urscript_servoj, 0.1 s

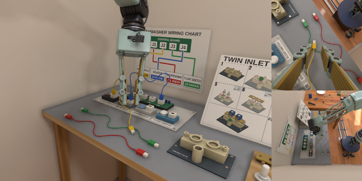R joints -11 56 67 -9 77 -34, 894 110 120, -30 -21 -93, -73 68 8, 31. Torso joints 151. Base. Camera 379 -294 379, 76 56 -33, 60 -80 3
servoj([-0.1842, 0.9696, 1.1686, -0.1530, 1.3495, -0.5926])
rq_move(210)
set_torso([0.151])
set_base([0.000, 0.000, 0.0000])

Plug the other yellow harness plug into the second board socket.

servoj([-0.2426, 1.0865, 1.0445, -0.3152, 1.5313, -0.5497])
set_base([0.000, 0.000, 0.0003])
